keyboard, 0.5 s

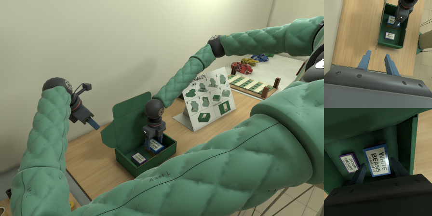R -24 712 805, 0 100 0, 72 0 69, 70. L -265 504 685, 32 88 35, 69 3 -72, 40. Base. Camera 770, 1 53 85, 100 -2 0

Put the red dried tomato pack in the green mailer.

R> d35 r95 w37 q11 x3
